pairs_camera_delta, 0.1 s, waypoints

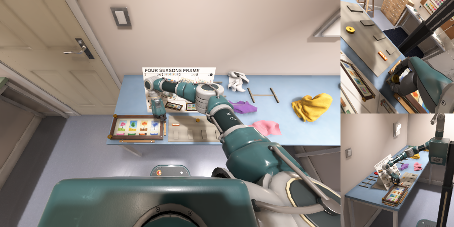R -52 12 741, 0 46 89, 28 85 -44, 29, tips 16 25 124, 24 70 125, 6 69 125, -10 40 66, -22 39 60. Base. Head 0 62. Camera 1495, 0 -47 -88

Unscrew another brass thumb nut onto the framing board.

position x=+1 y=+1 z=-1 rotation rx=-0.1 ry=+16.7 rz=+32.6 grip=-1 thumb thumb_x=+0 thumb_y=+0 thumb_z=+1 index index_x=+0 index_y=-1 index_z=+0 middle middle_x=+0 middle_y=+0 middle_z=+0 ring ring_x=+0 ring_y=+1 ring_z=-1 little little_x=+1 little_y=+0 little_z=-1 | base forward=+1 left=+0 turn_left=+0.0 | head pan=-0.4 tilt=-0.1
